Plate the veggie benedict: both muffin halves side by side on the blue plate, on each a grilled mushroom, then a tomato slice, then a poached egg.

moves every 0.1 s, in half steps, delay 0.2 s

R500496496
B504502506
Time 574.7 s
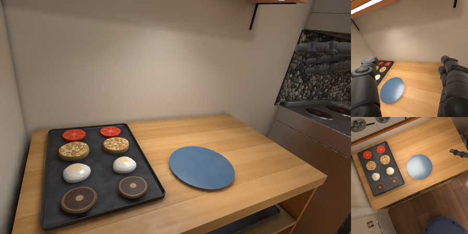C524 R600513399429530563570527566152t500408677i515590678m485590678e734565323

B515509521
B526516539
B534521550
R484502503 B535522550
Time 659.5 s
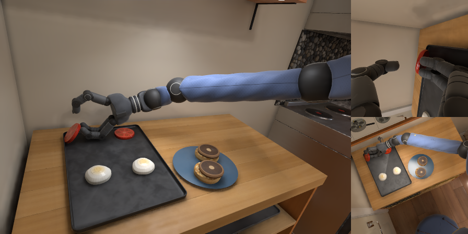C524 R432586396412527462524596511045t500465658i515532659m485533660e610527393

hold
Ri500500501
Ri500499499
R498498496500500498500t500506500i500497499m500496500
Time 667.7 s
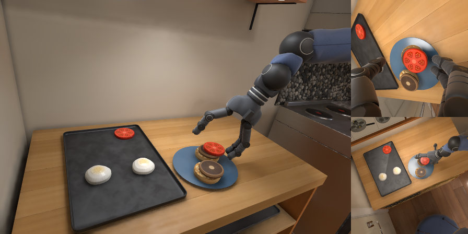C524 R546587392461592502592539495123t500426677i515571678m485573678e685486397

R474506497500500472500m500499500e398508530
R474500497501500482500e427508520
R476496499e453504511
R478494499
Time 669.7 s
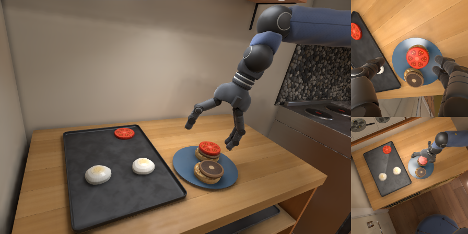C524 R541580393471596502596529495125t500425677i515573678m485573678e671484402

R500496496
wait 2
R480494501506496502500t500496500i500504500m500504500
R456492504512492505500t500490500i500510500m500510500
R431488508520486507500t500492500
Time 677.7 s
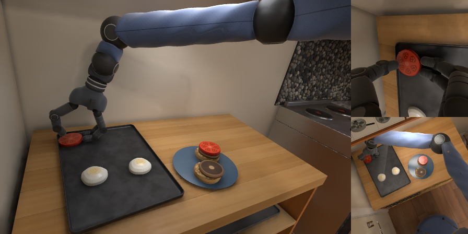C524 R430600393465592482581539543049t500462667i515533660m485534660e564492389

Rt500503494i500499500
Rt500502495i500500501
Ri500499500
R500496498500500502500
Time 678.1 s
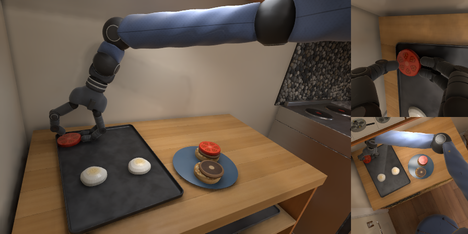C524 R429600392464591481581541543047t500464661i515533660m485534660e564492389

R502490498493500514500t500501498i500500499
R502482496486500527500t500501499i500499499
R506478498482500533500i500499500
R506476498480500535500
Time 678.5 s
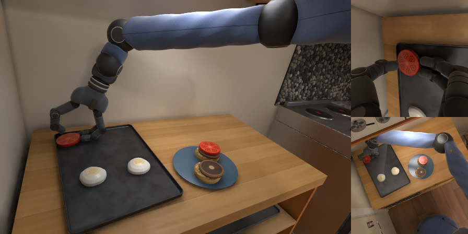C524 R429599392459588478578547542046t500465659i515533660m485534660e568493390

R504478500482500535500i500499500
R502480498482500537500i500501500
R502480498480500537500
R506482498480500535500
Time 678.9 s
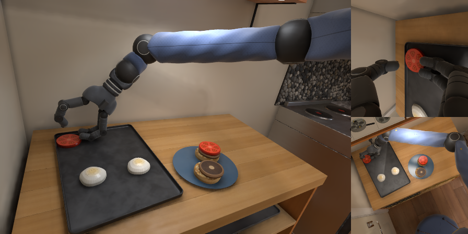C524 R429594392439573468564569534045t500465659i515532660m485533660e584502396

R504482498482500535500
R502484498484500533500
R500486498484500529500
R496486496487500525500
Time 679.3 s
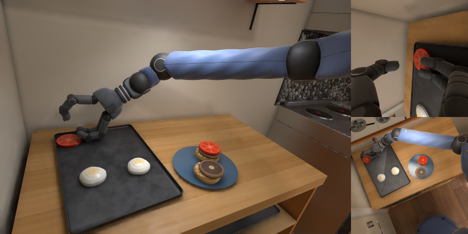C524 R429590392424552460546586524045t500465659i515533660m485533660e597514396

R492488492491500522500
R492490492493500518500
R490490491493500514500
R490492491493500512500
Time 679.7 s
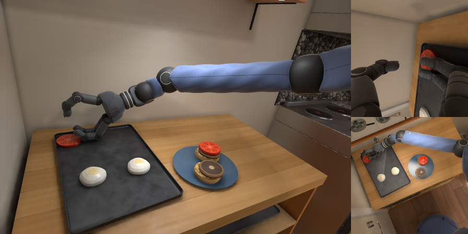C524 R428587392417536456531593517045t500465659i515533660m485533660e602523394

R490492491493500510500
R494498492496500508500
R494500494
R496502496
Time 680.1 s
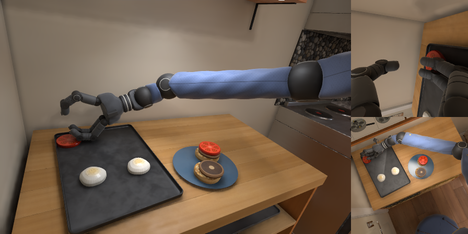C524 R426586391415527455524596512045t500465659i515533660m485533660e601527391

R496500496
hold
hold
hold
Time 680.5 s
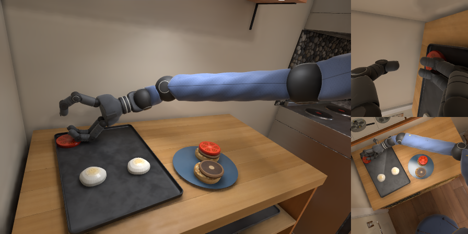C524 R425587390415526455523597512045t500465659i515533660m485532660e601528391

R516476505507502486500t500496506i500511513m500512513
R531456512514504473500t500487515i500517519m500517519
R527452512518504467500t500477516i500526517m500527517
R512470501518500465500t500473511i500524507m500523507
R500480496518498465500t500472504i500525501m500525501
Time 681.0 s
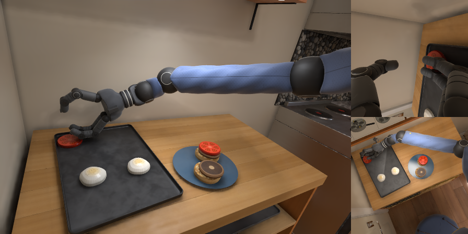C524 R429582392418539458535592517068t500457670i515547675m485547675e604518396

R496488496518500465500t500471500i500524499m500524499
R494494496518500463500t500477500i500519500m500519500
R494494496518500463500
R492498494518500465500i500509499m500509499
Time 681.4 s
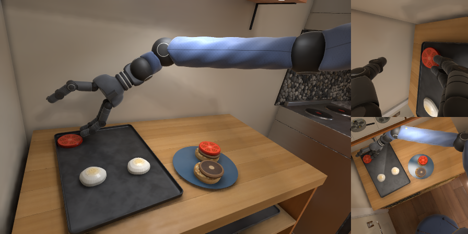C524 R430580392430562465556578528135t500420677i515578679m485578679e595503399

R494504496520500465500t500495499
R498514498520500463500t500496499
R502520498518500463500t500498499
R508528500518500463500
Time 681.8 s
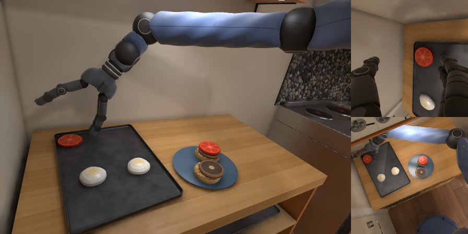C524 R429581392445579473571561536152t500410677i515589678m485589678e583494397

R512532503520500463500
R514532505520500463500
R514534505518500463500
R510536501518500463500
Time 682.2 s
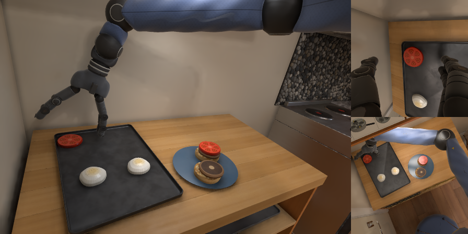C524 R432589393470594485584533543152t500408677i515590678m485590678e561483389

R502536498518500465500
R496528496516500473500e389496410
R498520494513500481500e414496427
R504508498509500488500e451496453
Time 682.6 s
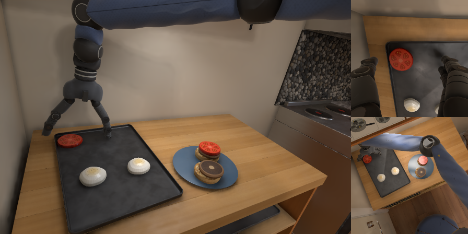C524 R434598395494600496589507545152t500408676i515590678m485590678e540481374

R512502503e481498479
R518496507e498498498
R522498505e506498504
R528502508e511500511
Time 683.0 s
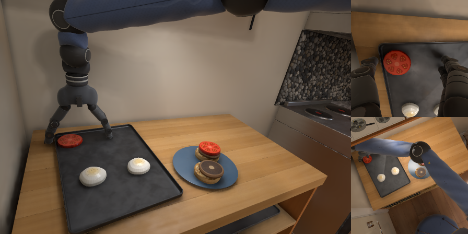C524 R436600396501600500589499545152t500408676i515590678m485590678e537478371

R531498512
R533498512
R531498512t500503501
R526498509t500503502
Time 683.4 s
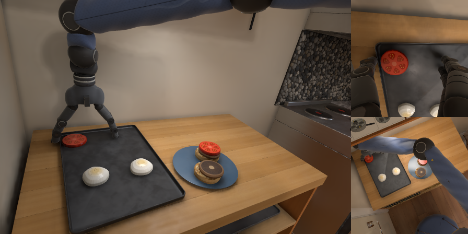C524 R440600398501600501589499545152t500406676i515590678m485590678e541477375

R518496505t500503502
R496496494500500500500
R475496481t500503501
R458496470500500502500
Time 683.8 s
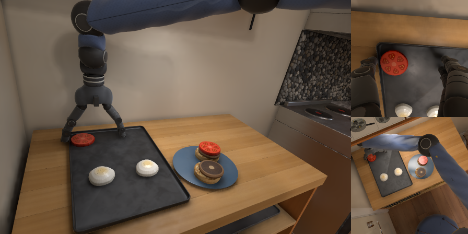C524 R445600400501600500589499545152t500407676i515590678m485590678e546476379

R448494465t500499499
R446494463500500502500
R450494465500500502500
R463496474500500502500
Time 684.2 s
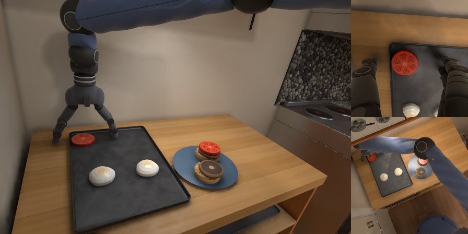C524 R438600396500600500589500545152t500410677i515590678m485590678e539477374

R473496480
R485498487
R492500492
R498500496
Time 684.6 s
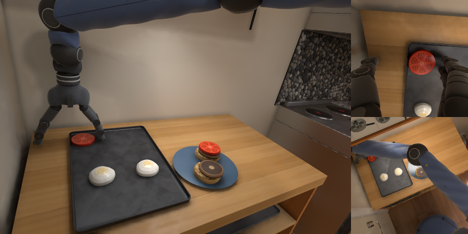C524 R428599390499600499589501545152t500408676i515590678m485590678e530478365

R500500496
hold
hold
R502498496
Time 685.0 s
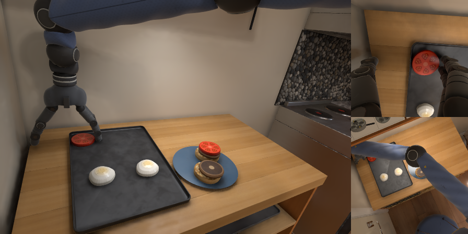C524 R427600390499600499589501545152t500408676i515590678m485590678e530479364

hold
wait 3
R504498496m500501500
hold
hold
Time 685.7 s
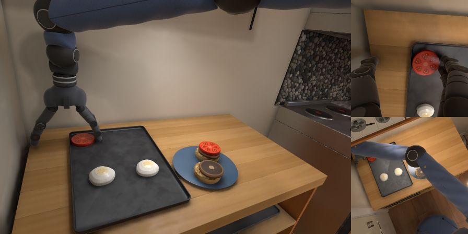C524 R428600389499600499589501545152t500408676i515590678m485590678e530479364

Ri500501500
hold
R498496494m500499501
R494496492
R493496490
R493496490
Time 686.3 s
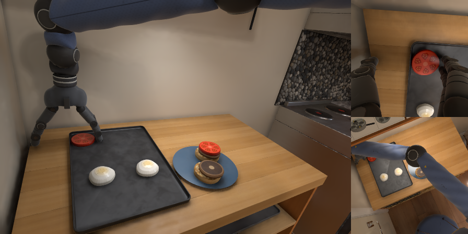C524 R428600389499600499589501545152t500408676i515591678m485592678e530479365

R492496492500500502500m500499500
R496494494500500504500
R500492496496500508500i500499500
R502488496493500512500m500498500
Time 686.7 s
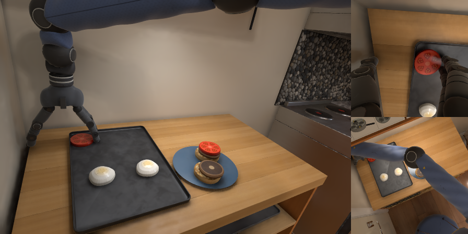C524 R426600388499600499589502545152t500408676i515592678m485592678e529479363

R504484498491500516500i500498501
R504480498489500519500i500498501m500498501
R506478498489500523500m500498501
R506478498487500525500
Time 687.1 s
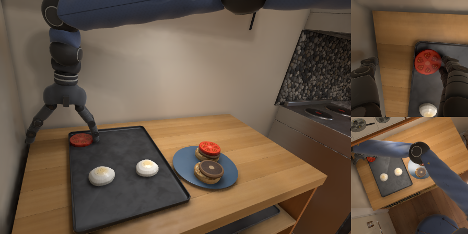C524 R426598388491600496589510545152t500408676i515592677m485591678e536478371

R508478498487498525500
R508478500487498525500
R506480500487500523500
R506484500489500519500
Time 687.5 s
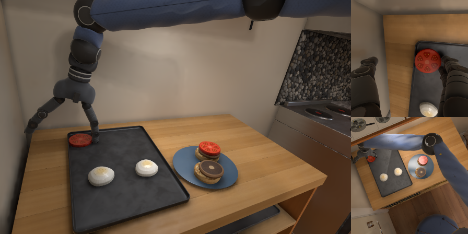C524 R426593388473595487585530544152t500408676i515591678m485591678e557480386

R504488498491500516500
hold
hold
hold
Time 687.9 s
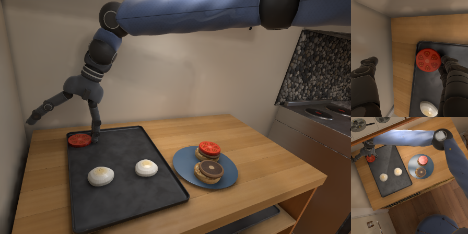C524 R427590389462591481581542541152t500408676i515591678m485591678e565483391

hold
R506506500502500498500t500509500i500491500m500491500
R512512503504500494500t500512500i500488500m500488500
R510514503504500492500t500512500i500489500m500488500
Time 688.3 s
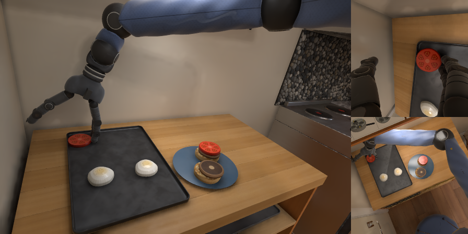C524 R427590389461590480580543541152t500408676i515591678m485590678e566483391

R508514500504500492500t500509500i500489500m500488500
R506512500t500507500i500488500m500487500
R508512500502500498500t500506500i500488500m500487500
R512510503502500498500t500505499i500487500m500487500
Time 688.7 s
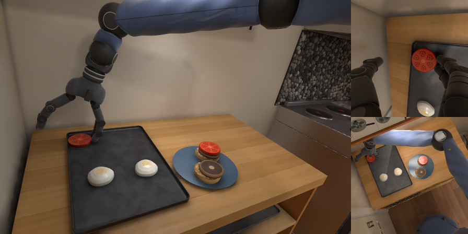C524 R429592390467593483583537542133t500422677i515577678m485577678e563482390

R510510501502500496500t500506500i500487501m500486501
R510510501t500507500i500487501m500486501
R508510500500500498500t500508500i500487500m500487500
R510512503500500498500t500508500i500488500m500487500
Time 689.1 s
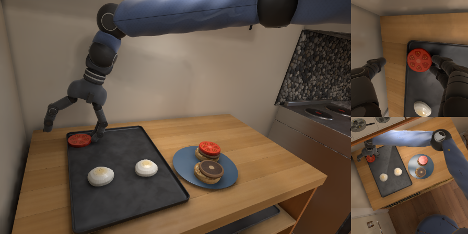C524 R432594391470594485584533543111t500430677i515564678m485563677e562482389

R508518500t500508500i500488498m500488497
R506524498t500509500i500487492m500487492
R504532498500500504500t500509500i500487487m500486486
R500528496498500506500t500509500i500488486m500487486
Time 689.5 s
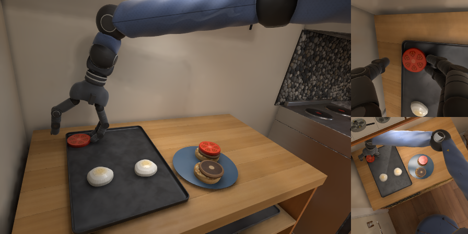C524 R434596392473595486585531543088t500439677i515550677m485550677e561482389

R500514496498500506500t500511494i500496492m500495492
R498502494498500508500t500512489i500497495m500496496
R498496494498500508500t500512485i500499498
R496494494496500508500t500510491m500498499
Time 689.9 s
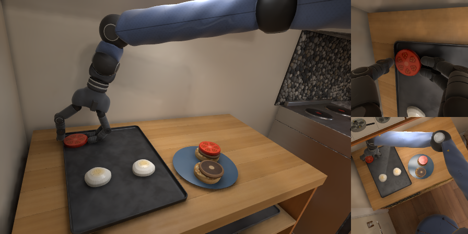C524 R434601392471594485584533543061t500451676i515534662m485535661e563485389

R494492494496500508500t500502502i500498499m500497499
R496494496498500506500t500496506i500497500m500497499
R496494496498500506500t500496503i500499500m500499500
R496494496t500503494
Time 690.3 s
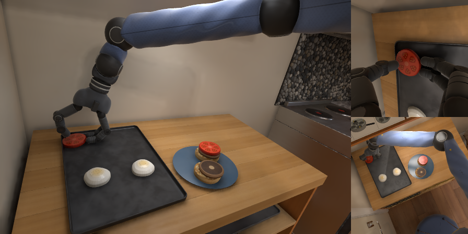C524 R433600392466592482582539541048t500463665i515533660m485534660e567487391

Rt500503494i500499500m500499500
Rt500503495
Rt500500497i500500501m500499500
Rt500501498i500499500
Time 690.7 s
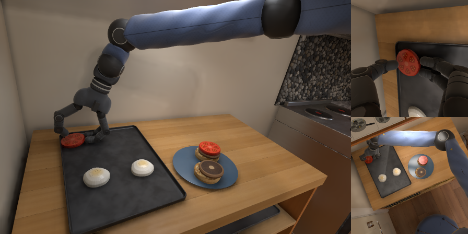C524 R433600392464591482582541541047t500464662i515532660m485533660e568487392

Rt500502498i500501500
R498498496
Rt500501499
hold
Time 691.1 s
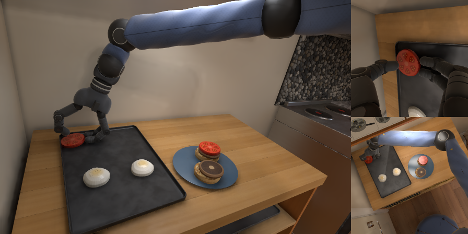C524 R433600392464591482582541541046t500464660i515532660m485533660e568487392

hold
R498494496498500504500
R498490496495500510500
R498490496493500514500
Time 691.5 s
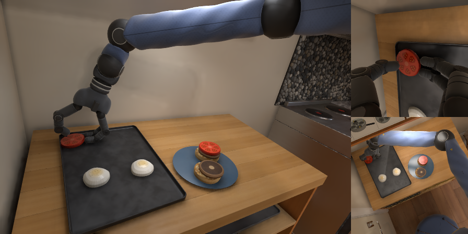C524 R432600391464591482582541541045t500466659i515533660m485533660e568487392

R500490496493500516500
R500488496491500518500
R498484496491500520500
R500486496491498520500
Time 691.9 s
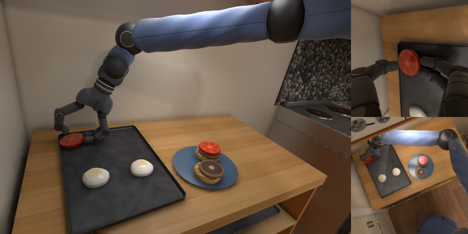C524 R432598391455586477577550539045t500466659i515533660m485533660e576491395

R498486496489498521500
R498488496489500521500
R500488496489500519500
R500490498491500518500
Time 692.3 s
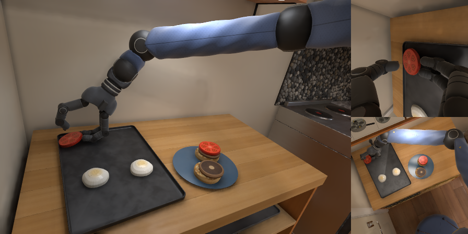C524 R431595391444577471569563535045t500465659i515533660m485533660e585497398

R498492496493500516500
hold
R500496496
hold
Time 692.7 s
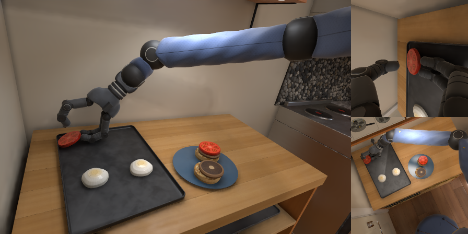C524 R431594391436570467562572532045t500465659i515533660m485533660e590501398

hold
R498494496498500506500
R498490496493500512500
R500490496491500516500
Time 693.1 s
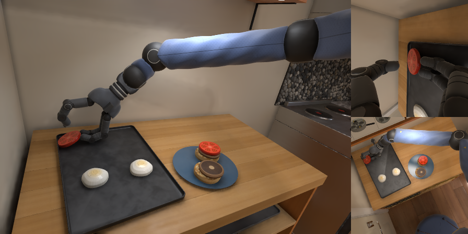C524 R431593391435568467561573531045t500465659i515533660m485533660e592502398

R500488496491500520500
R500490496491500520500
R500488498491500520500
R500490496491500520500
